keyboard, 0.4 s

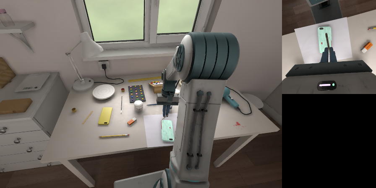R 138 562 446, -1 96 -28, -100 0 3, 5. Base. Head -11 42. Camera 1421, 0 67 74, 100 0 0

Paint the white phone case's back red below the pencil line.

> a1 s5 x5
